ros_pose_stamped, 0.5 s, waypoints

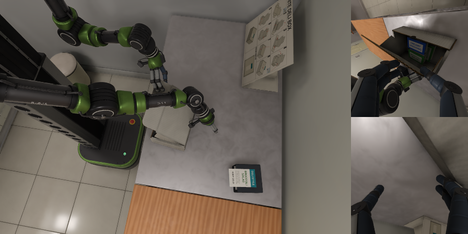R 706 -17 64, 17 17 -97, -70 72 0, 109, tips 0 -64 145, 12 63 147, -12 63 147. L 482 67 205, 33 -65 -68, 22 76 -62, 41, tips 0 31 146, 12 -28 147, -12 -27 147. Base. Camera 625 -376 1084, -7 33 -94, 99 15 -2
right_pose: {position: {x: 0.7062, y: -0.0165, z: 0.0641}, orientation: {x: -0.373, y: 0.920, z: 0.046, w: 0.113}}
right_gripper: {position: 0.1094}
right_thumb: {thumb_x: 0.0000, thumb_y: -0.0637, thumb_z: 0.1455}
right_index: {index_x: 0.0115, index_y: 0.0628, index_z: 0.1466}
right_middle: {middle_x: -0.0115, middle_y: 0.0629, middle_z: 0.1466}
left_pose: {position: {x: 0.4818, y: 0.0669, z: 0.2052}, orientation: {x: 0.043, y: 0.916, z: -0.346, w: 0.197}}
left_gripper: {position: 0.0412}
left_thumb: {thumb_x: 0.0000, thumb_y: 0.0309, thumb_z: 0.1462}
left_index: {index_x: 0.0115, index_y: -0.0281, index_z: 0.1465}
left_middle: {middle_x: -0.0115, middle_y: -0.0267, middle_z: 0.1469}
base: {forward: 0.0000, left: 0.0000, turn_left: 0.000}

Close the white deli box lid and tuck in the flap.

right_pose: {position: {x: 0.7063, y: -0.0165, z: 0.0641}, orientation: {x: -0.373, y: 0.920, z: 0.046, w: 0.114}}
right_gripper: {position: 0.1099}
right_thumb: {thumb_x: 0.0000, thumb_y: -0.0637, thumb_z: 0.1454}
right_index: {index_x: 0.0115, index_y: 0.0633, index_z: 0.1465}
right_middle: {middle_x: -0.0115, middle_y: 0.0632, middle_z: 0.1465}
left_pose: {position: {x: 0.4840, y: 0.0660, z: 0.1927}, orientation: {x: 0.151, y: 0.877, z: -0.308, w: 0.336}}
left_gripper: {position: 0.0292}
left_thumb: {thumb_x: 0.0000, thumb_y: 0.0285, thumb_z: 0.1457}
left_index: {index_x: 0.0115, index_y: -0.0287, index_z: 0.1468}
left_middle: {middle_x: -0.0115, middle_y: -0.0273, middle_z: 0.1470}
base: {forward: 0.0001, left: 0.0000, turn_left: 0.000}
